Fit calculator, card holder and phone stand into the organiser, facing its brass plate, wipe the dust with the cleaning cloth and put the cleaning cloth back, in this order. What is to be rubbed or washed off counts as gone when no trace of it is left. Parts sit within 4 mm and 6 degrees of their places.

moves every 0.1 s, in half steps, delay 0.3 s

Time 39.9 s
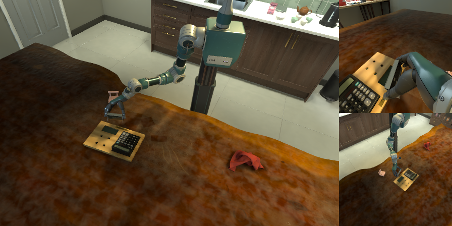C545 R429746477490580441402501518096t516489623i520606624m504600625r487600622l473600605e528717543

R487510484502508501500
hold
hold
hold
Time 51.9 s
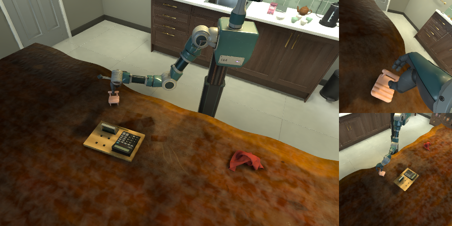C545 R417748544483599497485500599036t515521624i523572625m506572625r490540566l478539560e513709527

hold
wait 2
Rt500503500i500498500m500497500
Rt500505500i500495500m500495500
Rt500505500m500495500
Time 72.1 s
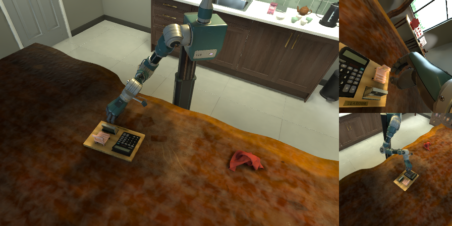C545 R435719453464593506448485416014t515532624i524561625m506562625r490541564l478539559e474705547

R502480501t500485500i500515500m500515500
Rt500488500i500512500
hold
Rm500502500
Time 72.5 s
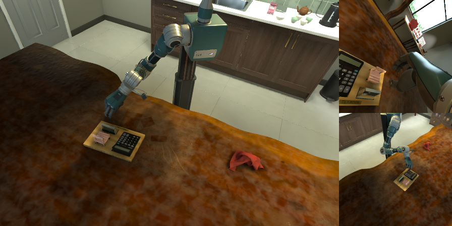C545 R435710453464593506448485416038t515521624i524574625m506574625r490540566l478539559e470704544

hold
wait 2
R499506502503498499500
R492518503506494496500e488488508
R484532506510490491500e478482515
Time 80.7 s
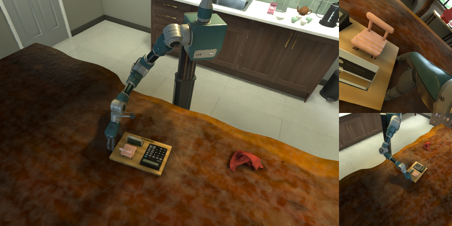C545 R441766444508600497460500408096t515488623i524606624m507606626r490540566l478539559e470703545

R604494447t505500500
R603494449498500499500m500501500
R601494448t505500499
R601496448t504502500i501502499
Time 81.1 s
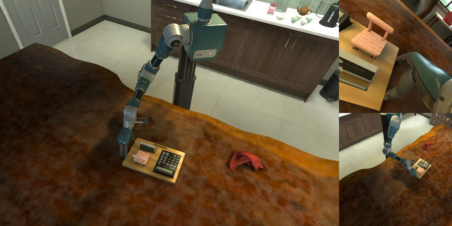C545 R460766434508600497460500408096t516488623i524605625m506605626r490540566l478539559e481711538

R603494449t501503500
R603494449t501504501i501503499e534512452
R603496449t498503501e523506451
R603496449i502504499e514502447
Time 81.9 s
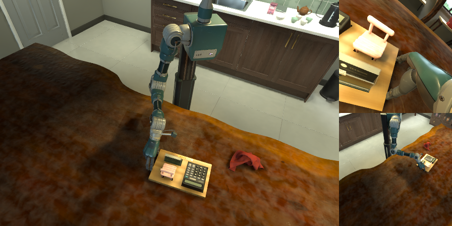C545 R499766414508600497460501408096t510492623i522606624m506606626r490540566l478539559e497716520

R604494451t502501500i502500500e521490431
R604494451t506500500e522486424
R602494450t508500501i502499501e527480422
R602496450e529474419
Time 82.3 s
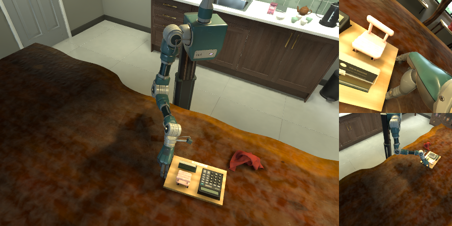C545 R516766405507600497461500408096t511492622i524608624m506606626r490540566l478539559e500716510

R602496450e528468414
R602496450t508501500i502500500e534462412
R598494451498502499500e553462423
R592494455e569466436
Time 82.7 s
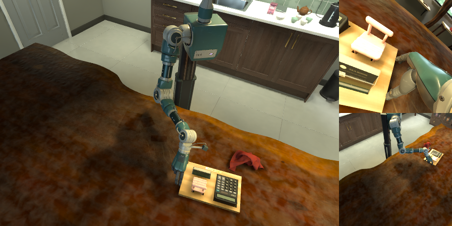C545 R535766395508600497461500408096t511491623i524606624m506606626r490540566l478539559e505712496

R577494464
R557492474
R532494488t505501501
Rt504501501
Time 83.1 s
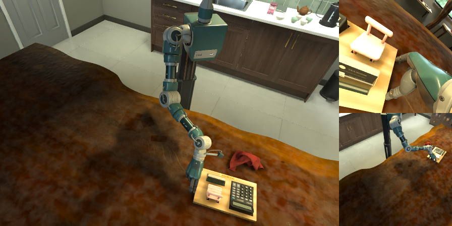C545 R555767384507600497461500408096t512491622i524605625m506606626r490540566l478539559e518704479

Rt503501500i501502499
Rt505500500i500502499
Rt505500500i500503499
hold
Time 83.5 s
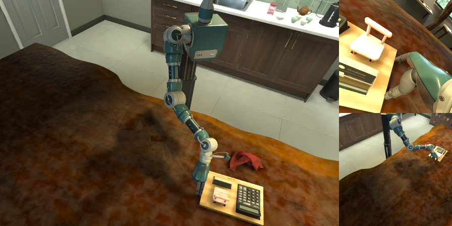C545 R559766382508600497461500408096t513491623i525605625m506606626r490540566l478539559e521702477

Ri500503499
Rt504501500i499500500
Rt503501500e490492487
Re477484477
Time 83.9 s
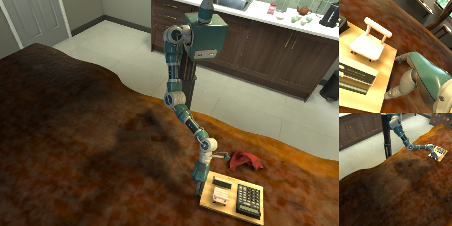C545 R559766382508600497461500408096t514491622i525607624m506606626r490540566l478539559e521702477

R499500502t505500500e471478472
Re473476471
R499500502t501501500e476476470
Re478474471
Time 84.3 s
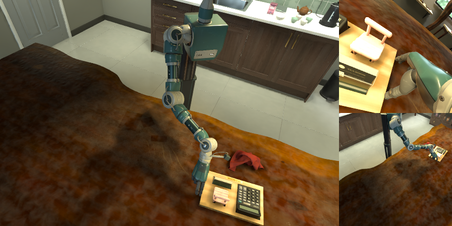C545 R559766382508600497461500408096t514491622i524606624m506606626r490540566l478539559e517700473

R499500502t503501500e480472470
Re483472473
R498500504t504500501
hold
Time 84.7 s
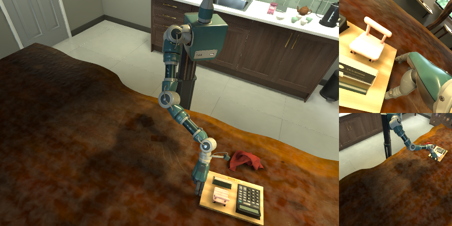C545 R559766382508600496461500408096t514491622i524606624m506606626r490540566l478539559e513696469

Rt504501500
Rt503501500
Rt501501500
R502498501t499501500
R496486505t503500500
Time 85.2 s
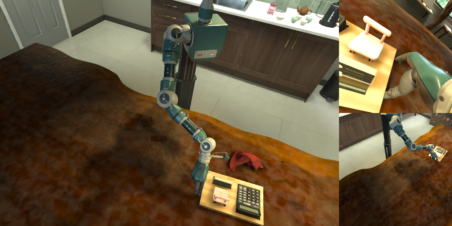C545 R559766383508600497461500408096t516492623i524606624m506606626r490540566l478539559e510693466

R483468508
R476448516t500499500
R477434523t496498501i500498501m500498500e441490501
R505428535498500495500
R544430545495502487500t500499501i500499500m500500499
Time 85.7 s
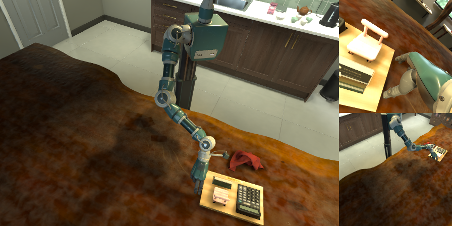C545 R557762383508600496460500408096t518492623i524606624m506606626r490540566l478539559e507693466

R575436554493502482500t501503501i500498501m500500499
R588444558491502481500t501502501i500498501
R592450559491502481500t500503501i500497501m500499501e524514510
R592450559492502479500t500506501i500495501m500496501r500500499l501500499e528514510
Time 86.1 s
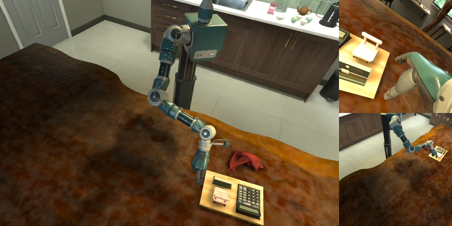C545 R562746391516598493459500409096t515491624i524604625m506605625r490540566l478539559e499694468

R592450559492500479500t500502500i500499500r500500501l501500500e535514511
R592452559492500479500i500504499m500499500r500500501e540518513
R592452559489500480500t500504501i500503499m500498500r500500499l500500499e545516511
R592452559489502480500t500501500i500502499m500496500r501500500l500500501e551516513
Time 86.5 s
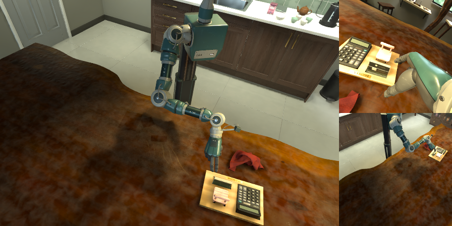C545 R581736402529595486458500409087t515496625i523596627m506602626r490540565l479539559e504697471

R592452559492502479500t500501499i500499499r500500501l500500501e555514515
R592452559492502479500t500500499i500498499m500496500r500500501e559512515
R589454556491500481500t500501500i500497500m500497500e559510515
R584456554491500481500t500503500i500499500m500499500e557506514
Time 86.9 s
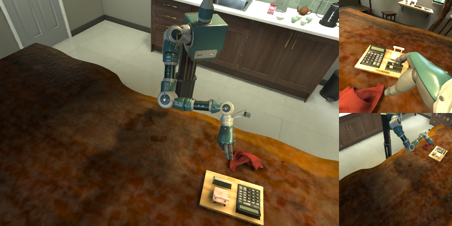C545 R598727412540589480457499410086t515497625i524599626m506599626r490540566l479539559e511699473

R568464545492500483500t500508501i500498501m500497500r500500498l500500498
R551474533494500489500t500501500i501500500m500499500r500500499l501500500
R529486519496500494500t500504500i500497500m500497500r500500499l500500499
R513494510t500497499i500500499m500500499r500500501l500500501
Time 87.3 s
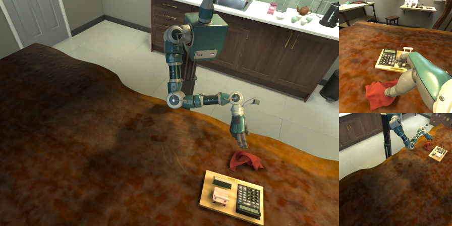C545 R615718422552582475456500410081t515500625i523596626m506596626r490540566l479539560e523702476

Rt499500500i500501500m500499500
Rt500497500i500500499m500501500
Rt500498500i500499500
hold
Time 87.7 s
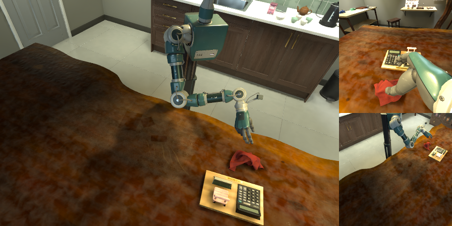C545 R621715426555579473456499410077t515502625i524595625m506593625r490540566l478539559e528702478

hold
hold
R498500504
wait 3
R501500503
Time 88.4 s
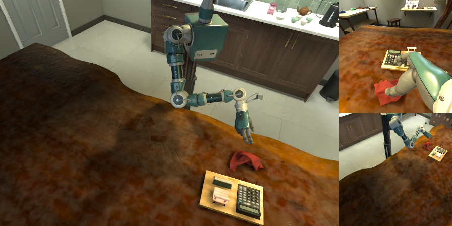C545 R620715426555579473456500410079t515500625i524594625m506594625r490540566l478539560e528702478

R501508503e501508498
R501524503e501524498
R501542503e501538498
R501552503e499546502
R501554503e499548502
R499552502e499548502
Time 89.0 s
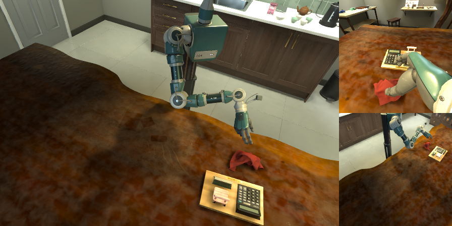C545 R620718426555579473456500410079t515500625i524594625m506594625r490540566l478539560e528704478

R499546502e500546500
R499542502e503544499
R501542503e503544499
R501540503e503542497
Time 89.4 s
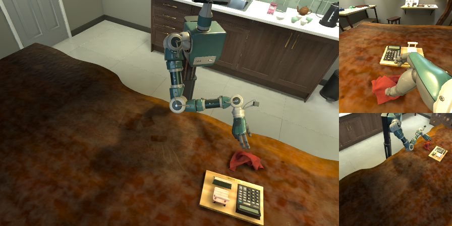C545 R620730426555579473456500410079t515500625i524594625m506594625r490540566l478539560e527716478

R501530503e504540495
R501514503e504524495
hold
hold
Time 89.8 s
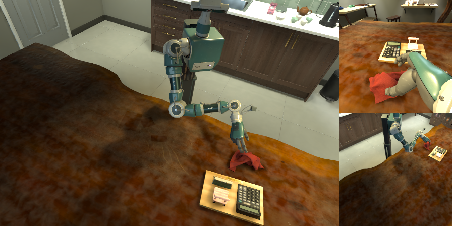C545 R620738426555579473456500410079t515500625i524594625m506594625r490540566l478539560e527725478

R501502503
hold
hold
R507520499
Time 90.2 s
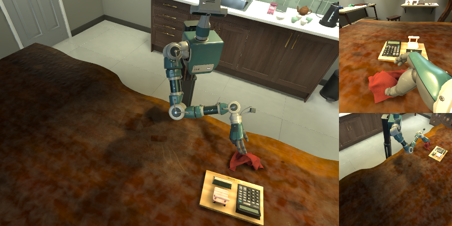C545 R620739426555579473456500410079t515500625i524594625m506594625r490540566l478539560e528726478

R513542495
R518562493
R521570492501502498500e510504511
R516570494
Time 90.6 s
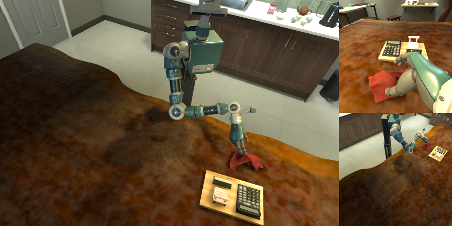C545 R621740426555579473456500410079t515500625i524594625m506594625r490540566l478539560e528726478

R508562497
R502552501
R501542503
R501524503
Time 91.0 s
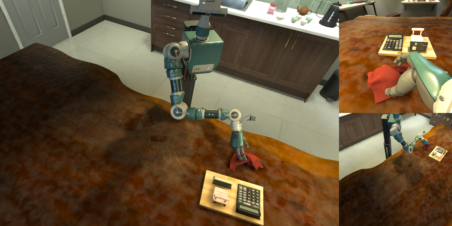C545 R625756424555579473455501411079t515500625i524594625m506594625r490540566l478539560e530728481

hold
hold
hold
R499502502
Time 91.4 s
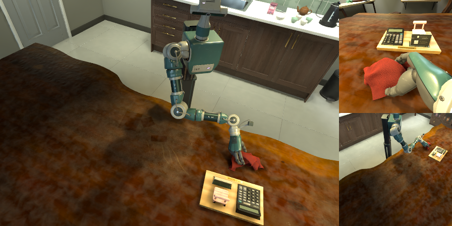C545 R625763424555579473455500411080t515500625i524594625m506594625r490540566l478539560e530729483

R500506500
R500510500
R501512503
R501512503
R501512503
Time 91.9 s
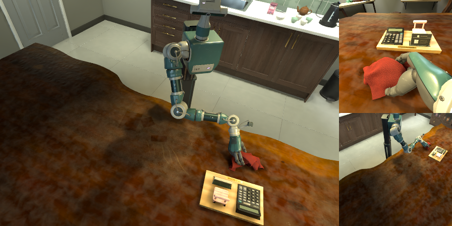C545 R625764424555579473455500411080t515500625i524595625m506594625r490540566l478539560e530729483

R502510501
R501512503
R499514502
R499516502
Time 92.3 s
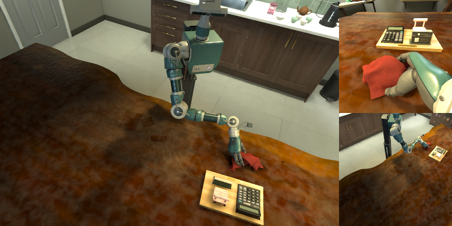C545 R625766424555579473455500411080t515500625i524595625m506594625r490540566l478539560e530729484

R502498501
R502496501
Rm498500501
Rm498500501
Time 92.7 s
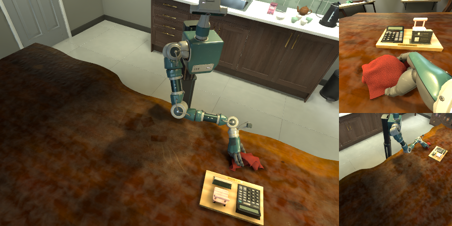C545 R625767424555579472455500411080t515499625i524595625m508594625r490540566l478539560e531730484

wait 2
R499502502t500504500i500495500m500496500
hold
R499504502t500504500i500495500m500496500
Rt499504500i500495500m500495500
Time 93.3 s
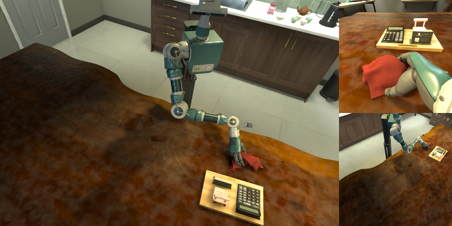C545 R625766424555579472455500411078t515500625i524593625m506594626r490540566l478539560e531729484

Rt499504500i500495500
R501504503t500504500i500495500m499495500
Rt500504500i500495500m499495500
Rt500504500i500495500m499495500
Rt500504500i500495500m499495500
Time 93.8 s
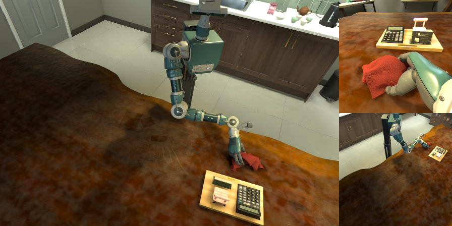C545 R625767424555579472455500411066t515506625i524586625m507589625r490540566l478539560e531730484

Rt500504500i500495500m499495500
R501504503t500504500i500495500m499495500
Rt500504500i500495500m499495501
Rt500504500i500495500
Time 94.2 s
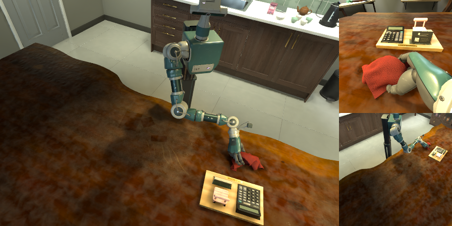C545 R625767424555579472455500411058t515510625i524581625m507585625r490540566l478539560e531730484

R500504504t500504500i500495500m499495500
Rt500504500i500494500m499495500
Rt500504500i500494500m499495500
Rt500504500i500494500m499495501
Rt500505499i500493499m499495500
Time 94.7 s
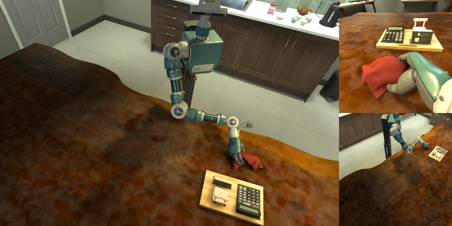C545 R625767424555579472455500411050t515514625i524577626m507581625r490540566l478539560e531730484

Rt500505500i500493499m499495500
Rt500505500i500493500m499495500
Rm499495500
Rt500506499i499493499m499495500
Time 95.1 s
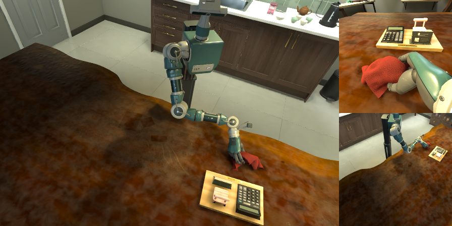C545 R625767424555579472455500411044t515516624i524572626m507577625r490540566l478539560e531730484

Rt501506500i499491499m499495500
Rm499495500
R501504503t501501500i500497499m499495500
hold
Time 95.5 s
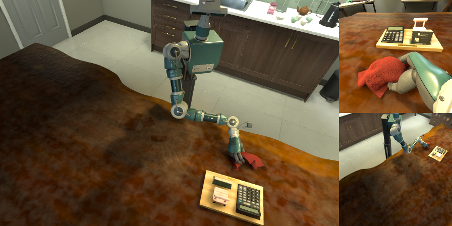C545 R625767424555579472455500411037t514518625i524568626m507573625r490540566l478539560e531730484

Rm499495500
hold
Rm500498500
Rt502520496i498490497m499493497r500500499l501500499
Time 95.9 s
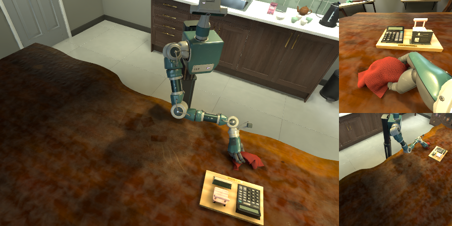C545 R625766423555579472455500411035t515517625i524566626m507569625r490540566l478539560e531730484

Rt503537488i497482494m499485494r500500497l501500497
Rt505547479i496476490m498479490
Rt505540481i497477491m499481492r500500497l501500497
Rr500500497
Ri497478491m500482493l500500498
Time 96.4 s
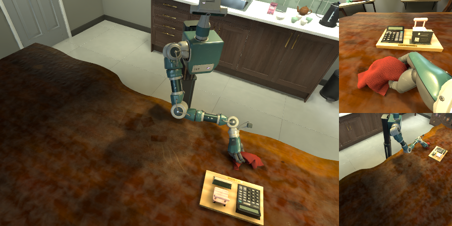C545 R625767424555579472455500411021t515528623i523562625m506565623r490540565l479539558e531730484

Rt505538481i494477491m498481492r500500497l500500498
Rt505539480m497480492l500500498
Rt505540480i494476490m498480491r500501497l500501498
Rm500480491l500501498
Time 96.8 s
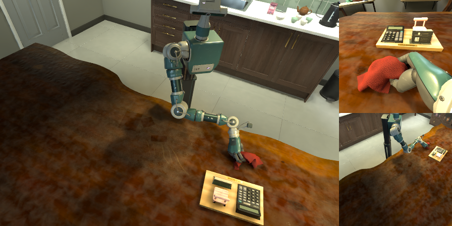C545 R625767424555579473455500411013t516531622i528558624m508562623r490540561l479539555e531730484

Ri501475489r500501498
Rt506541479m496479490l500501499
Rr499501499l500501499
Rt507541479r499501499l500501499
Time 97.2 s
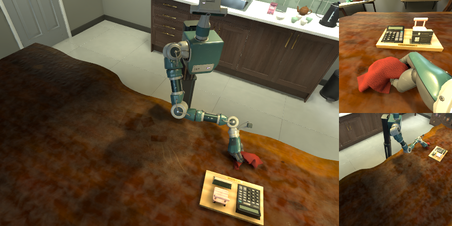C545 R625767424555579473455500411013t514532622i520559625m507561624r490541558l479540552e531730484

Rl500501499
Ri497474488r500501499
B497500499
Rm498479489 B489501495
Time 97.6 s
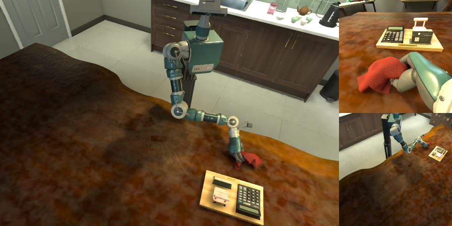C545 R625767424555579473455500411012t514532623i522558625m507561624r490542556l478542551e531730484

Rt506542478 B476502490
B463503485
Rm496478489 B451504481
B442505477
B436506474
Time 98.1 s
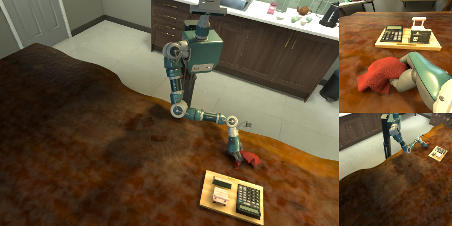C545 R622767427555579472454501411012t515532623i523558626m509561624r490543556l478542551e528730493

B432506472
B431507472
B432507473
B437506474
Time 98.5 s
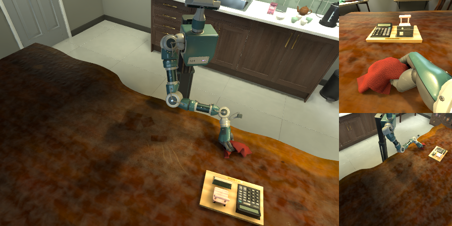C545 R610767448553579468448500415012t515532623i523558626m509561625r490543556l478542551e520730519

Ri495474488 B444505477
Rt507542478 B453504480
Rm496477488 B463503485
B475502490
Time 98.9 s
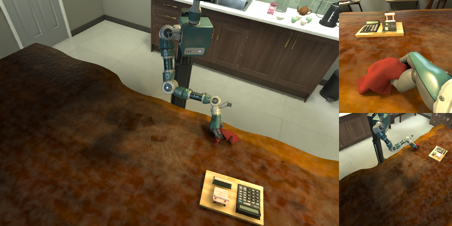C545 R600767468551579465442501418012t514532622i523558626m509561625r490543556l478542551e516730542

B488501495
hold
hold
hold
